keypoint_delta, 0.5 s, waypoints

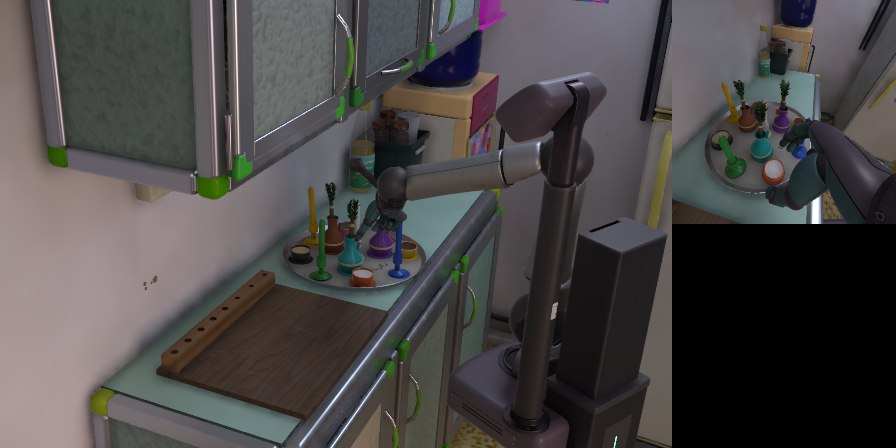R 93 808 1763, -43 87 23, 47 0 88, 60, tips 15 9 124, 23 84 125, 7 84 125, -10 40 66, -22 39 59. Base. Camera 976, 1 41 91, 100 -3 0

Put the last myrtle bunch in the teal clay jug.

R495501484503499503499500495t500500500i500500500m500499500r500500500l500500500 B500500500
